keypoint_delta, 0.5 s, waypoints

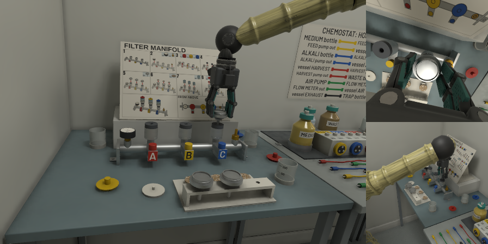R 141 189 773, -1 100 0, 98 1 21, 56. Camera 362, 2 29 96, 100 -8 0

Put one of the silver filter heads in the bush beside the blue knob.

R500513500504500501495500499
